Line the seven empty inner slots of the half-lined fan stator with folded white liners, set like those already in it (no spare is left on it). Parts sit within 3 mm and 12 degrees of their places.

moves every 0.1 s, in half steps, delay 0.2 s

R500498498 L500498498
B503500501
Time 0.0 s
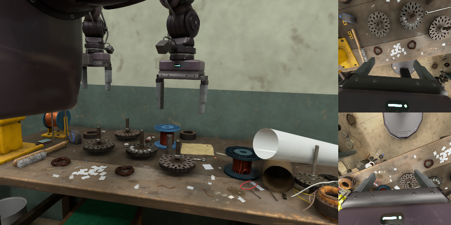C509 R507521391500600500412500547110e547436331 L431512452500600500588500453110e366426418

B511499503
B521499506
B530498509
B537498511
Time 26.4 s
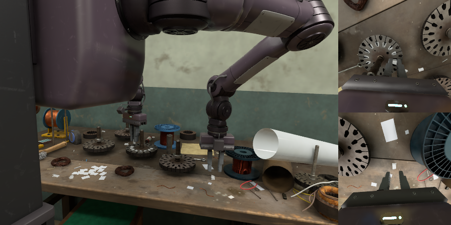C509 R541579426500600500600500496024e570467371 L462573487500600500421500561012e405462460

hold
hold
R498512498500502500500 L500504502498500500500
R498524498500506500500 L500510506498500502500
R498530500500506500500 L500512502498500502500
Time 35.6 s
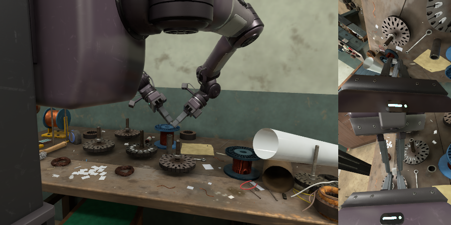C509 R505548462431569480506533594012e546463400 L503545463562573470494543590021e392466460

hold
hold
hold
R500498496500500500512
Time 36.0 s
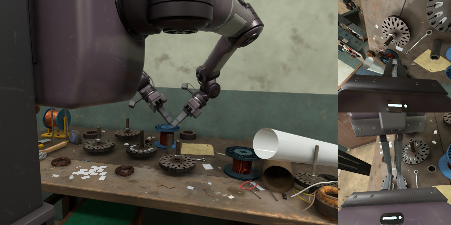C509 R504548462431569480506533594012e546463400 L503545463562573469494543590012e392466460

L498498498500500500497
L498498498500500500497
L500500498500500500497
L500500498502500500497
L500498498502500500497
R500496496 L498496498500500500497
R510484499 L488486503498498502497
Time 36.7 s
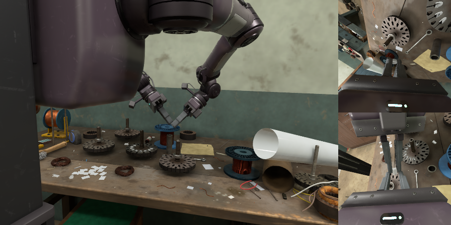C509 R505548462431569480506533594024e546463400 L503545463562573470494542590012e392466460

R520466499502500496500 L479476509498494506497
R515436485505500486500 L473472518489478521497
R506412468508500473500 L471476524480460535497
R501400458508500467500 L474480528479446545505
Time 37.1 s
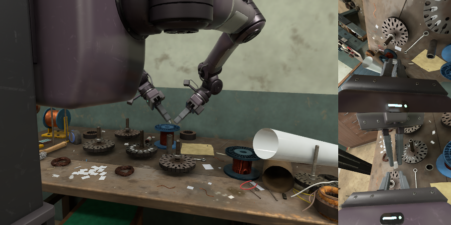C509 R508541461434573482508531595024e548456398 L499542466558576471484545588012e390463460

R499404458508500469500 L474490528479436551500
R500424468506500476500 L476506530483430551500
R501452478503500482500 L474526532487428549500
R499476490 L474548534491426547500
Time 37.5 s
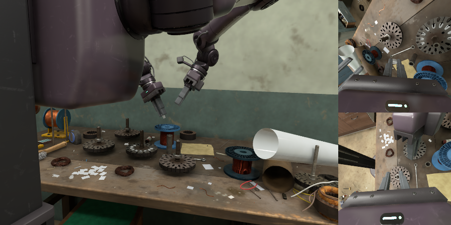C509 R508521453452587487515522596024e554439387 L493540473539590481432542560012e397459460

L474568532495424542500e570516495
L474586530501424540500
R498498496 L474592528506426538500
L475584520508440530500
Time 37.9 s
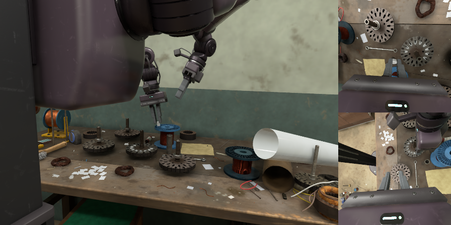C509 R508518453455589487515522596024e553436385 L488554480515599492402516509012e411462459

L477572512507458520500
L478554503507478510500
L482538499
L490520497
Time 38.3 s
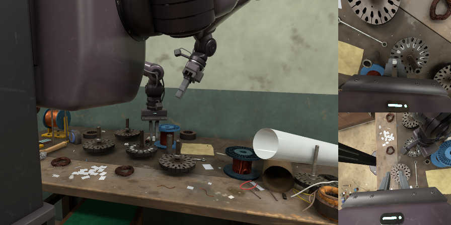C509 R508518452455588487515521596024e553436385 L483570483500600500403500476012e420471457

hold
hold
hold
L498498498
hold
